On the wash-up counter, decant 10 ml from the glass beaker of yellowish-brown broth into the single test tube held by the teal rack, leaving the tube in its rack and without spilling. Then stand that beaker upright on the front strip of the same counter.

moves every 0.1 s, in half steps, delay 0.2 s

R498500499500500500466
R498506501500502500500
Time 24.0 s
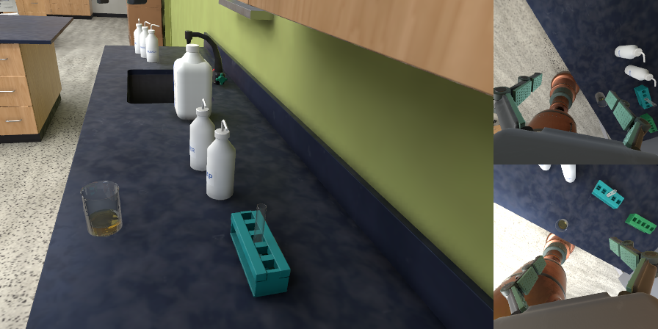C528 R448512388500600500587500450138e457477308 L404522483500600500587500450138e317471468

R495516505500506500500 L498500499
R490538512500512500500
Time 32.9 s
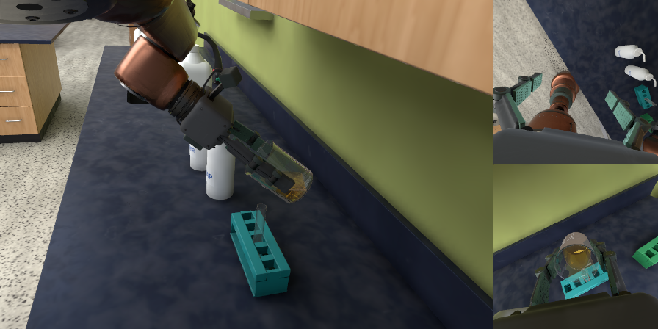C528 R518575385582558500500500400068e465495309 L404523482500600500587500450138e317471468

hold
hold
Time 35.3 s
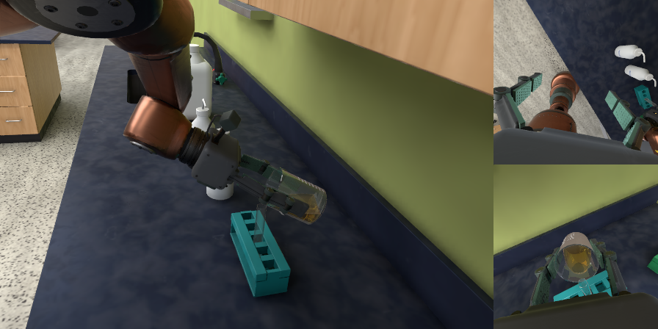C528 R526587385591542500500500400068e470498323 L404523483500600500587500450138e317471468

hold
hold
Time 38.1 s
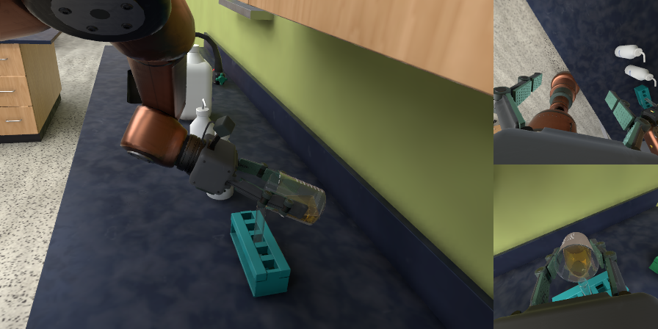C528 R525588385593537500500500400068e471499326 L404523483500600500587500450138e317471468

hold
R500500500501500498500
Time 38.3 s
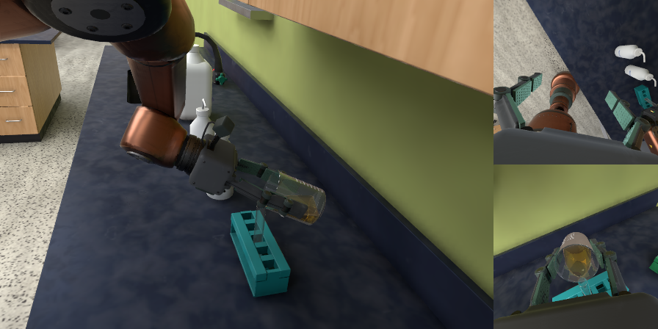C528 R525588385593537500500500400068e471499326 L404523483500600500587500450138e317471468

hold
hold
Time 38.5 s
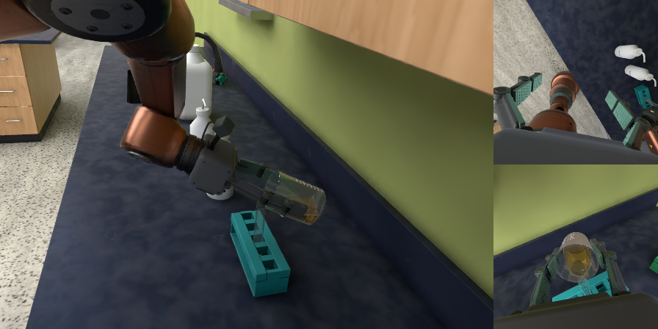C528 R525588385593537500500500400068e471499326 L404523483500600500587500450138e317471468

hold
R498500499499500498500
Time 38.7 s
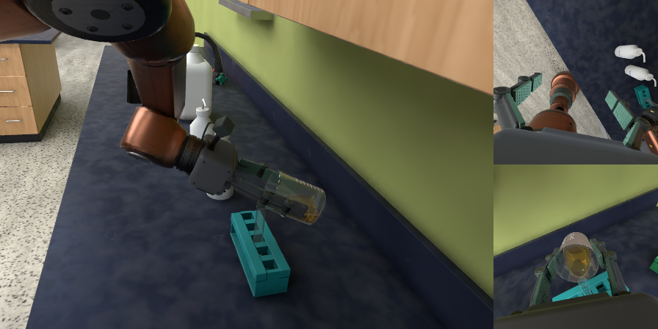C528 R525588385593536500500500400068e471499326 L404523483500600500587500450138e317471468

hold
hold
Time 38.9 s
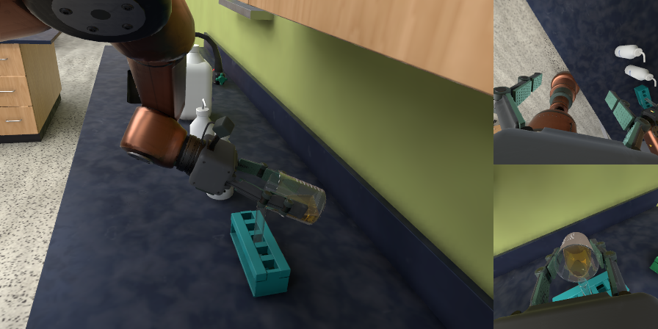C528 R525588385593536500500500400068e471499326 L404523483500600500587500450138e317471468

R500500500
hold
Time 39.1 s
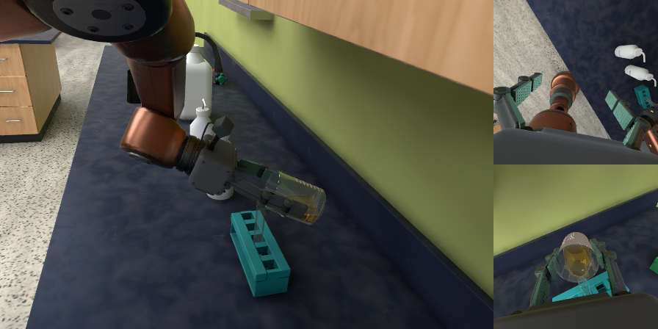C528 R525587385593536500500500400068e471499326 L404523483500600500587500450138e317471468

hold
R500500500501500498500
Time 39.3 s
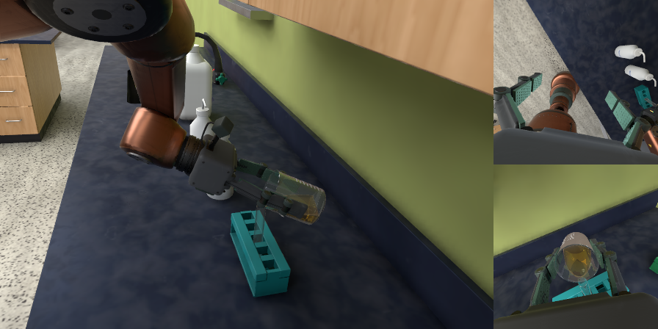C528 R525587385593536500500500400068e471499326 L404523483500600500587500450138e317471468

hold
hold
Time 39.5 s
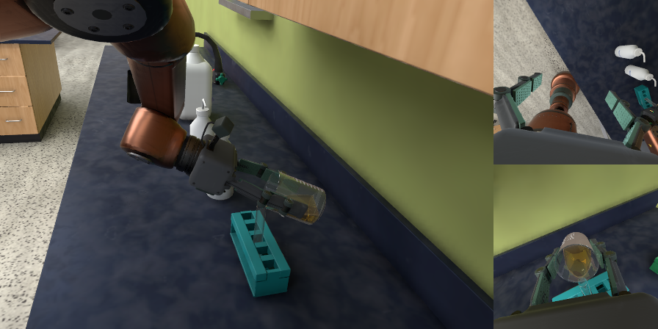C528 R525587385593536500500500400068e471499326 L404523483500600500587500450138e317471468

hold
hold
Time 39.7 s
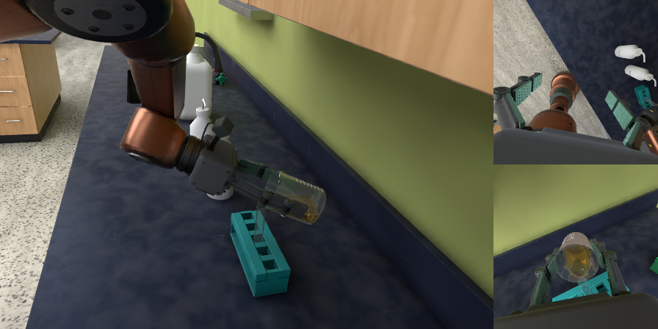C528 R525587385593536500500500400068e471499326 L404523483500600500587500450138e317471468

hold
hold
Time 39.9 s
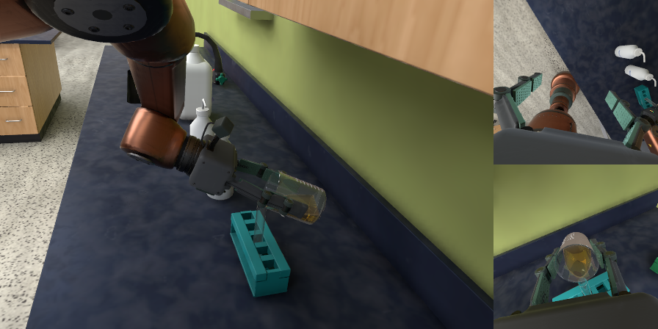C528 R525587385593536500500500400068e471499326 L404523483500600500587500450138e317471468

hold
hold
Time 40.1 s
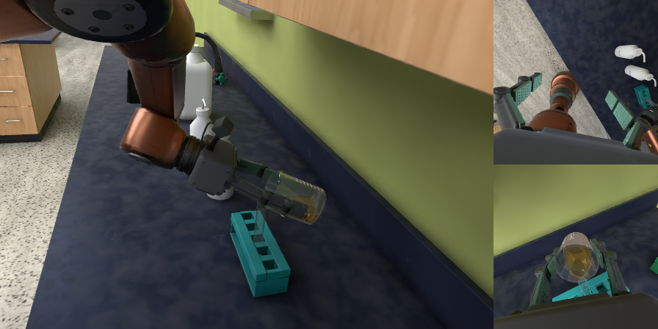C528 R525587385593536500500500400068e471499326 L404523483500600500587500450138e317471468

hold
R498500499501500498500
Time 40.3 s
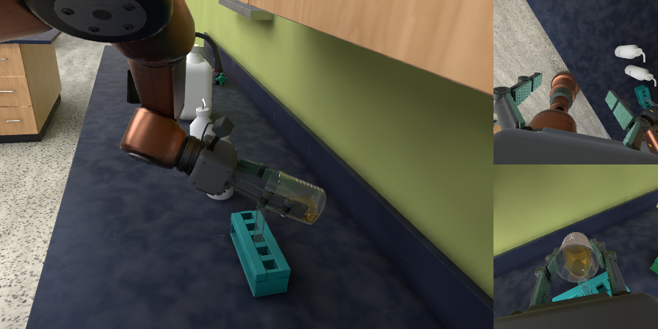C528 R525587385593536500500500400068e471499326 L404523483500600500587500450138e317471468

hold
hold
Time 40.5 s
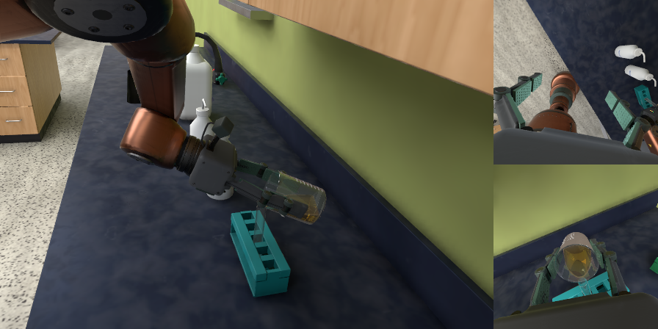C528 R525587385593536500500500400068e471499326 L404523483500600500587500450138e317471468

hold
hold
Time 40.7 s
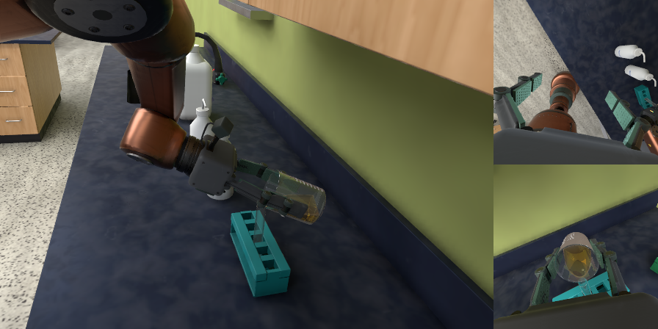C528 R525587385594535500500500400068e471499326 L404523483500600500587500450138e317471468

hold
hold
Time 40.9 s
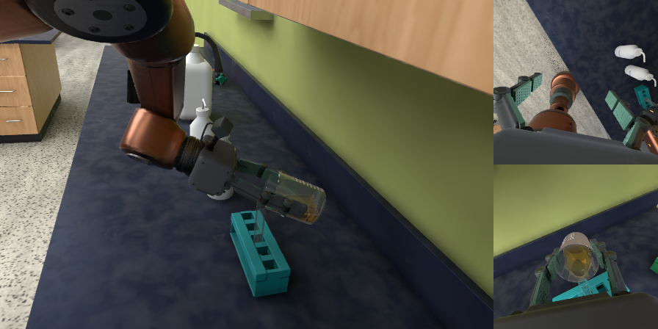C528 R525587385594535500500500400068e471499326 L404523483500600500587500450138e317471468

hold
R500500500499500498500
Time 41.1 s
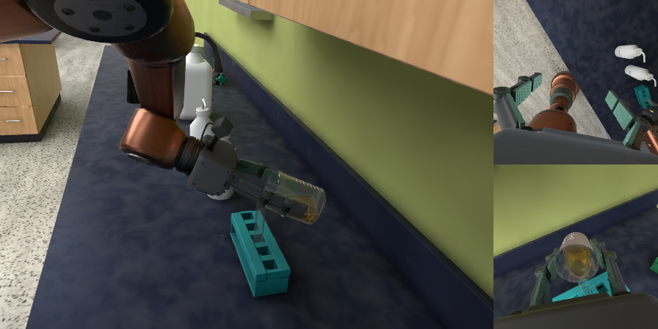C528 R525587385594535500500500400068e471499326 L404523483500600500587500450138e317471468

hold
hold
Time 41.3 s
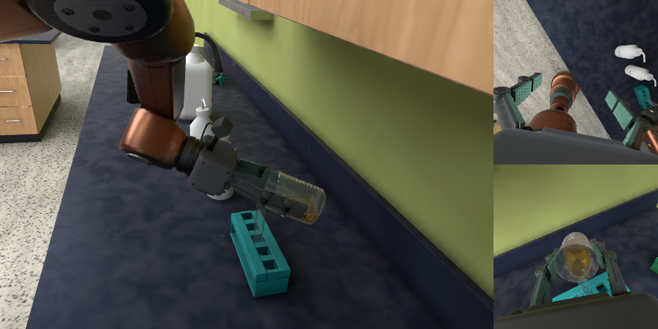C528 R525587385594535500500500400068e471499326 L404523483500600500587500450138e317471468

R500500500501500498500
hold
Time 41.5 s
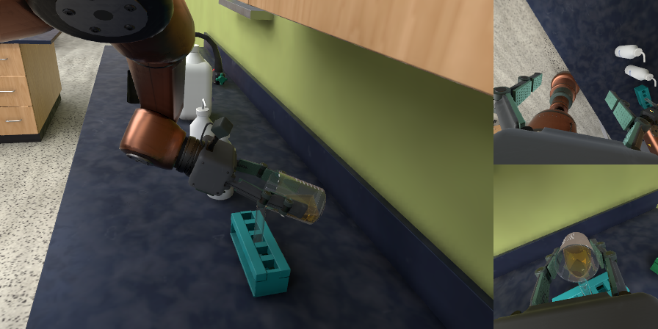C528 R525587385594535500500499400068e471499327 L404523483500600500587500450138e317471468

hold
R498500499501500498500
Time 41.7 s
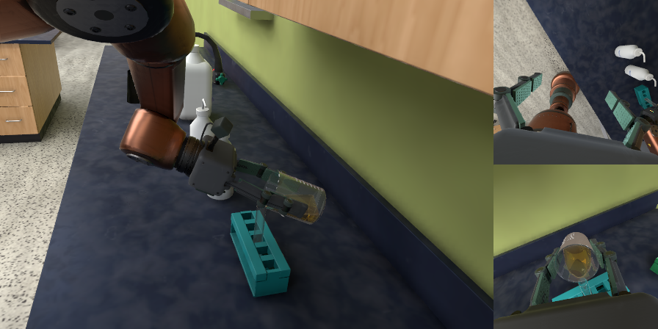C528 R525587385594535500500500400068e471499327 L404523483500600500587500450138e317471468

hold
hold
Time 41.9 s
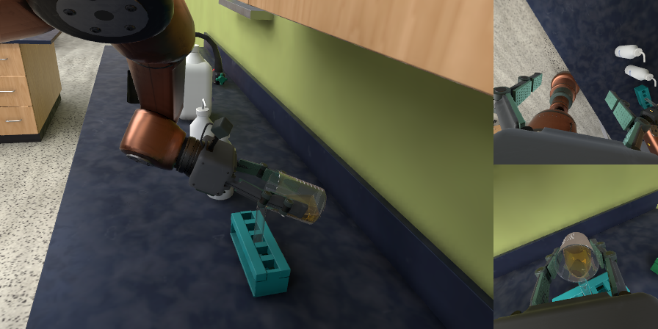C528 R525587385594534500500500400068e471499327 L404523482500600500587500450138e317471468

hold
hold
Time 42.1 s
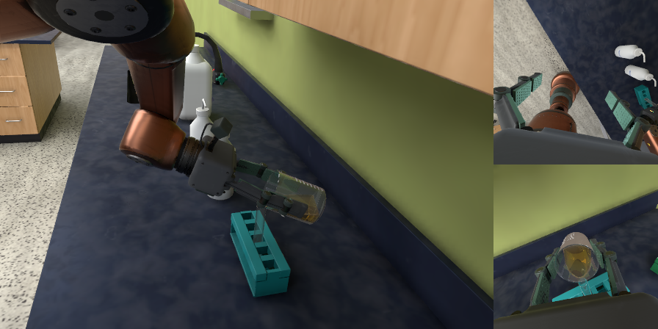C528 R525587385594534500500500400068e471499327 L404523483500600500587500450138e317471468

hold
hold
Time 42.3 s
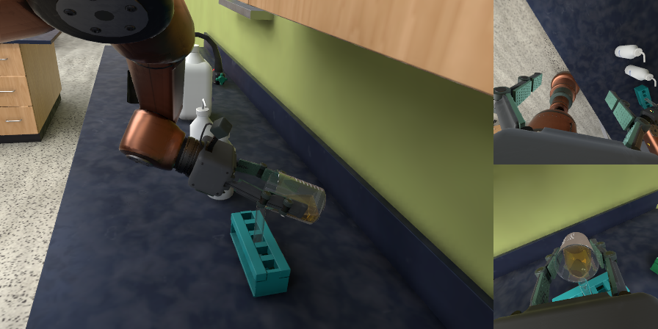C528 R525587385594534500500500400068e471499327 L404523483500600500587500450138e317471468

hold
hold
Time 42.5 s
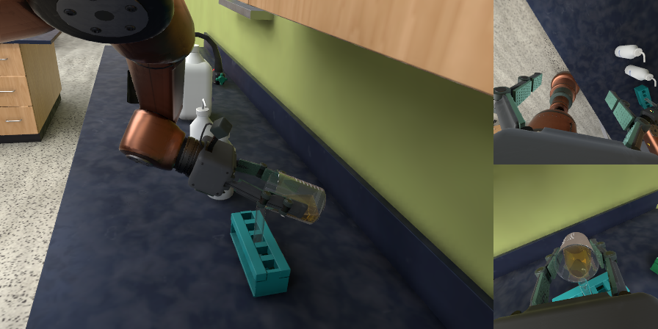C528 R525587385594534500500500400068e471499327 L404523483500600500587500450138e317471468

hold
hold
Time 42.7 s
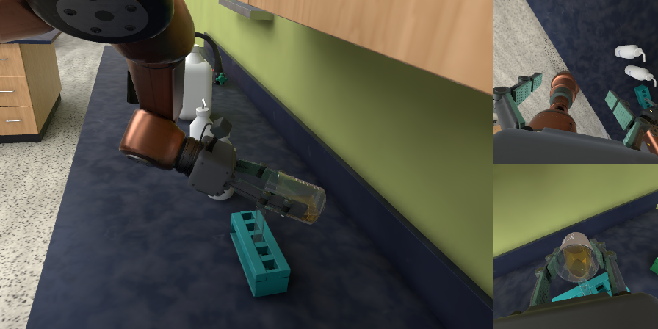C528 R525587385594534500500500400068e471499327 L404523483500600500587500450138e317471468

hold
hold
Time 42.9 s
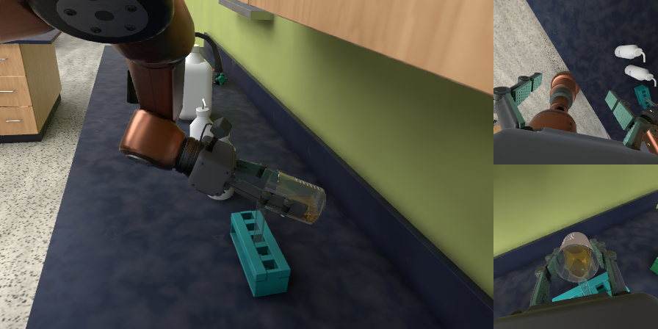C528 R525587385594534500500500400068e471499327 L404523483500600500587500450138e317471468

hold
hold
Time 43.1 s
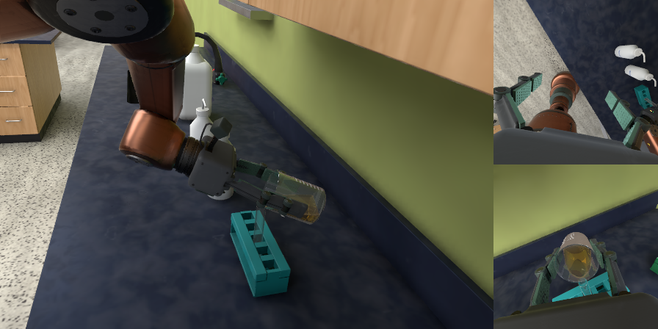C528 R525587385594534500500500400068e471499327 L404523483500600500587500450138e317471468

hold
hold
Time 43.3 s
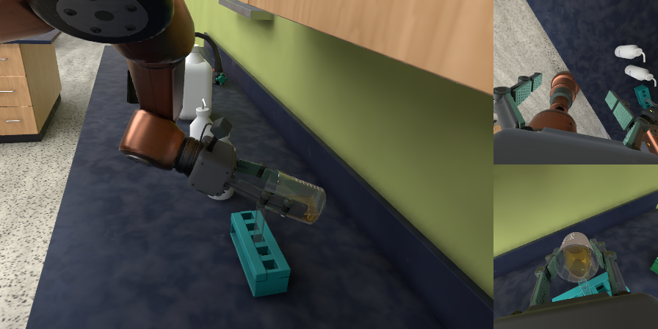C528 R525587385594534500500500400068e471499327 L404523483500600500587500450138e317471468

hold
hold
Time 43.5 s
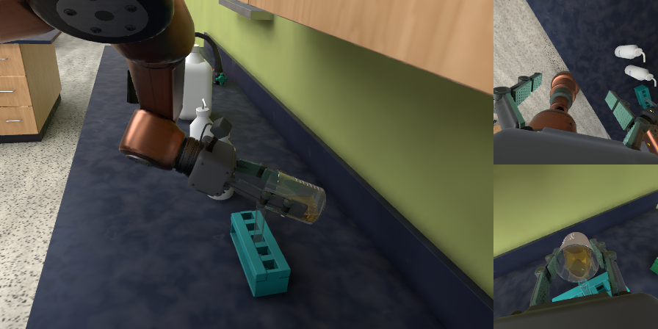C528 R525587385594534500500500400068e471499327 L404523483500600500587500450138e317471468

hold
hold
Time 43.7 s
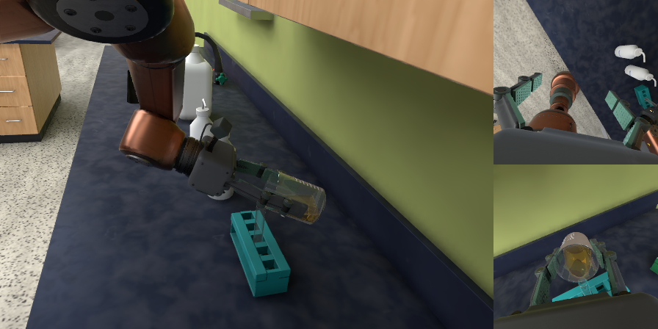C528 R525587385594534500500500400068e471499327 L404523483500600500587500450138e317471468

hold
hold
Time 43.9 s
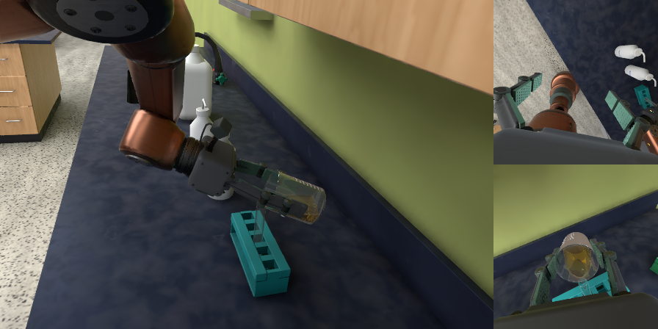C528 R525587385594534500500500400068e471499327 L404523483500600500587500450138e317471468

hold
hold
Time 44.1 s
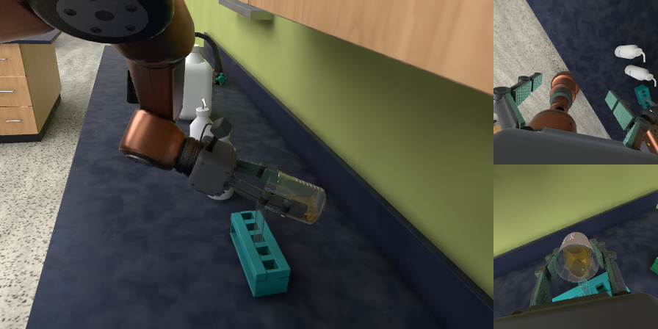C528 R525587385594534500500500400068e471499327 L404523483500600500587500450138e317471468

hold
hold
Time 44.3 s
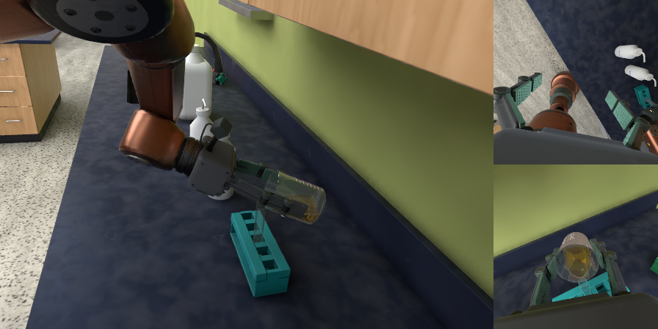C528 R525587385594534500500500400068e471499327 L404523483500600500587500450138e317471468

hold
hold
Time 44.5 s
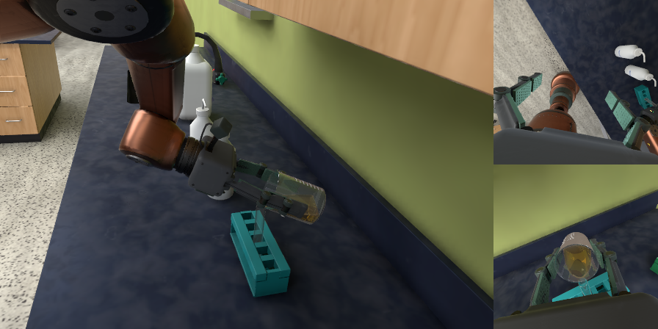C528 R525587385594534500500500400068e471499327 L404523483500600500587500450138e317471468

hold
hold
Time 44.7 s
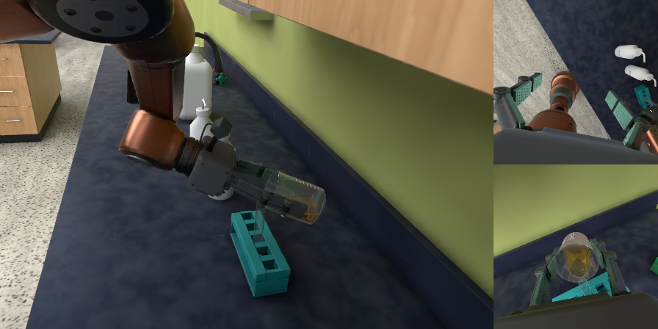C528 R525587385594534500500500400068e471499327 L404523483500600500587500450138e317471468

hold
hold
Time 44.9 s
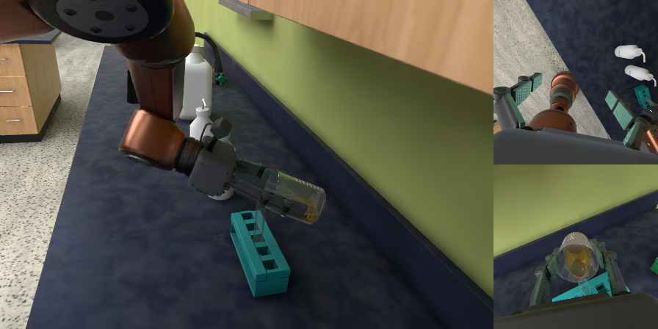C528 R525587385594534500500500400068e471499327 L404523483500600500587500450138e317471468

hold
hold
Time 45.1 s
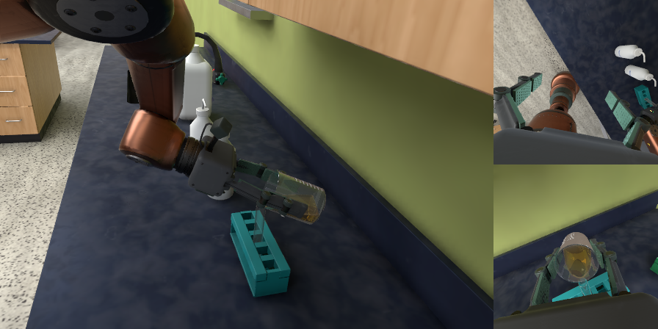C528 R525587385594534500500500400068e471499327 L404523483500600500587500450138e317471468

hold
R500500500501500498500
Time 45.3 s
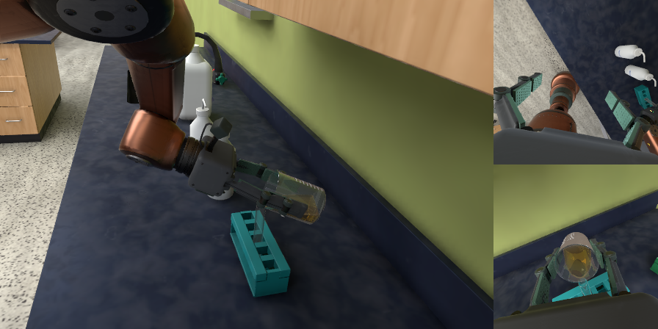C528 R525587385594534500500500400068e471499327 L404523483500600500587500450138e317471468

hold
hold
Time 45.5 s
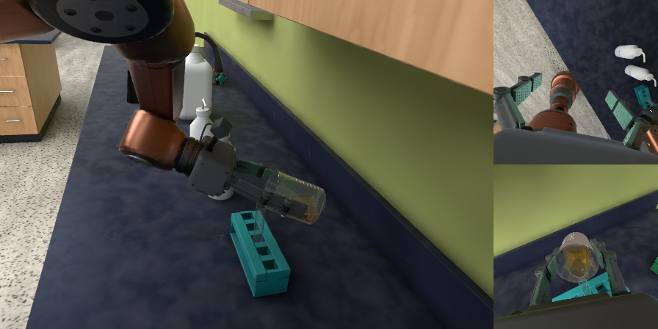C528 R525587385594534500500500400068e471499327 L404523483500600500587500450138e317471468

hold
hold
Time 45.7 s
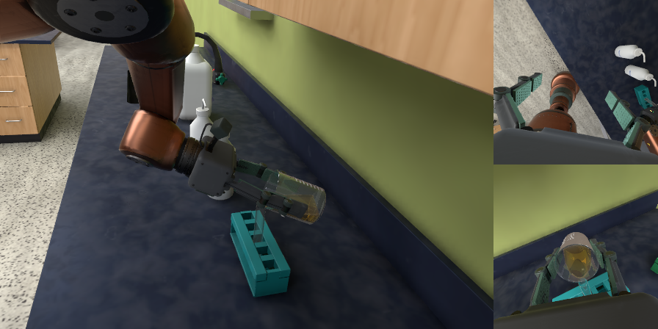C528 R525587385594534500500500400068e471500327 L404523483500600500587500450138e317471468

hold
R500500500499500496500
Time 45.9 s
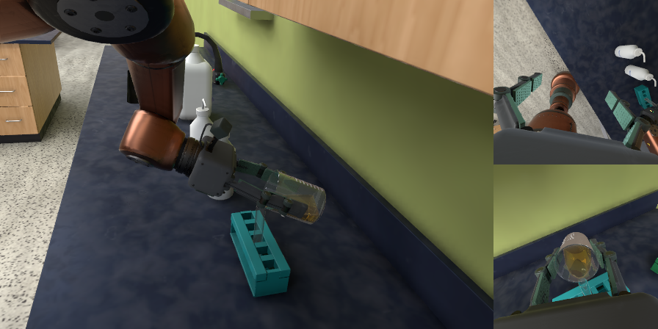C528 R525587385594534500500500400068e471500327 L404523483500600500587500450138e317471468

hold
hold
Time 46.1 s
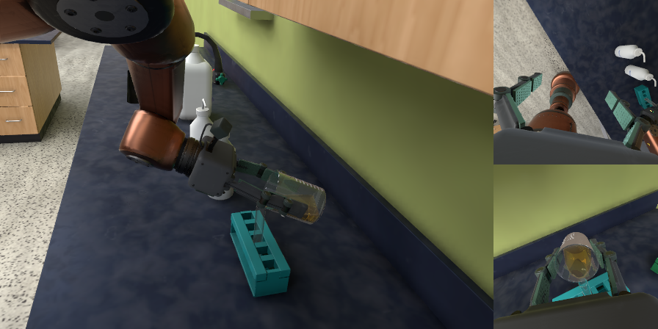C528 R525587385594534500500500400068e471500327 L404523483500600500587500450138e317471468

hold
hold
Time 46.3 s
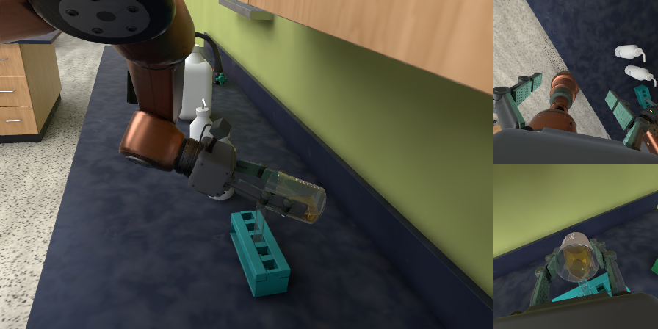C528 R525587385594533500500500400068e472500328 L404523483500600500587500450138e317471468

hold
hold
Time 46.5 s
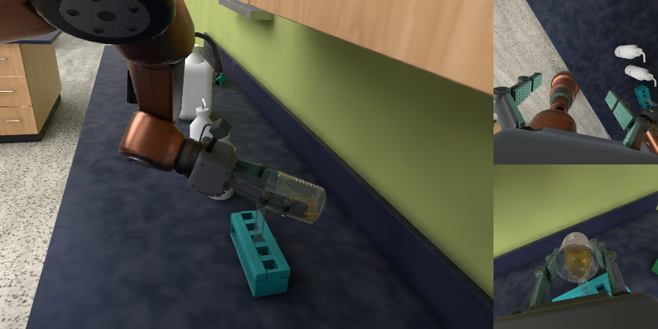C528 R525587385594533500500500400068e472500328 L404523483500600500587500450138e317471468

hold
hold
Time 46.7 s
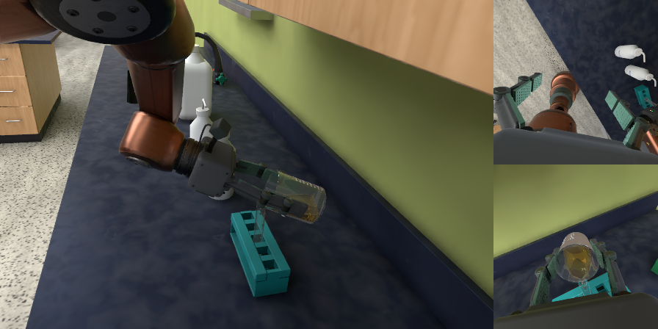C528 R525587385594533500500500400068e472500328 L404523482500600500587500450138e317471468

hold
hold
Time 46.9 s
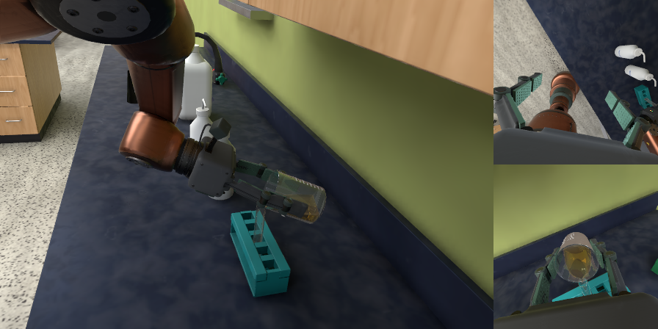C528 R525587385594533500500500400068e472500328 L404523483500600500587500450138e317471468

hold
hold
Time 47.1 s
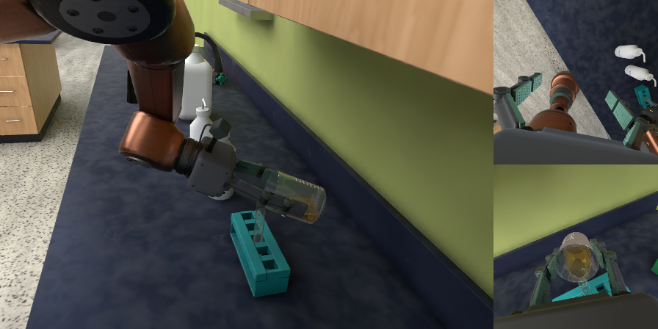C528 R525587385594533500500500400068e472500328 L404523483500600500587500450138e317471468

hold
hold
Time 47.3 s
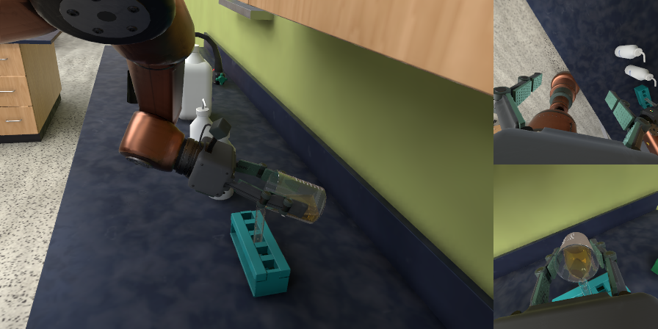C528 R525587385594533500500500400068e472500328 L404523483500600500587500450138e317471468

hold
hold
